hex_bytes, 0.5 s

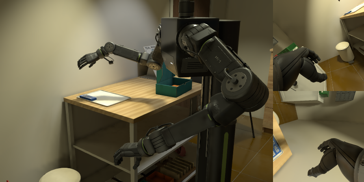R -327 325 1718, -61 64 47, -65 -6 -76, 67, tips 12 0 105, 17 79 105, 3 79 105, -10 79 102, -23 80 90. L -38 522 890, -20 95 26, 88 29 -38, 44, tips 13 -11 105, 18 -68 105, 3 -68 106, -10 -68 102, -23 -69 92. Base. Camera 1339, 0 27 96, 100 1 0

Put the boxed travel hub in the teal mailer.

BB87BDB9D88BC0F7BB2BB80080080080080080080080080080080080080080080080080080080080080073D800800800800800800800800800800800800800800800800800800
